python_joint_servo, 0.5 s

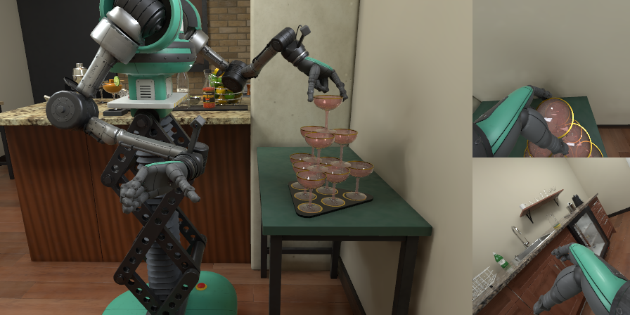R joints -41 9 13 116 112 99 0, 119 -543 215, 31 -93 -20, -92 -34 17, 96, tips 15 -12 123, 21 106 124, 4 106 125, -13 107 122, -28 104 102. L joints 47 16 -53 104 17 -86 86, 516 -47 330, 13 -42 -90, -94 -33 1, 96, tips 15 9 124, 24 -105 125, 6 -104 125, -10 -41 59, -22 -40 53. Torso joints 377. Base. Camera 271 -1140 465, -3 96 -28, 100 3 -1
right.servo_j([-0.713, 0.156, 0.231, 2.024, 1.947, 1.727, -0.001])
right.gripper.move(0.096)
right.move_thumb(0.015, -0.012, 0.123)
right.move_index(0.021, 0.106, 0.124)
right.move_middle(0.004, 0.106, 0.125)
right.move_ring(-0.013, 0.107, 0.122)
right.move_little(-0.028, 0.104, 0.102)
left.servo_j([0.822, 0.277, -0.926, 1.814, 0.289, -1.507, 1.500])
left.gripper.move(0.096)
left.move_thumb(0.015, 0.009, 0.124)
left.move_index(0.024, -0.105, 0.125)
left.move_middle(0.006, -0.104, 0.125)
left.move_ring(-0.010, -0.041, 0.059)
left.move_little(-0.022, -0.040, 0.053)
torso.move(0.377)
base.move(0.000, 0.000, 0.000)

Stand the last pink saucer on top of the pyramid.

right.servo_j([-0.714, 0.156, 0.230, 2.025, 1.946, 1.727, -0.001])
left.servo_j([0.831, 0.304, -0.891, 1.861, 0.322, -1.544, 1.481])
left.move_thumb(0.015, 0.013, 0.122)
left.move_index(0.024, -0.105, 0.124)
left.move_middle(0.006, -0.106, 0.125)
left.move_ring(-0.010, -0.040, 0.065)
left.move_little(-0.021, -0.039, 0.058)
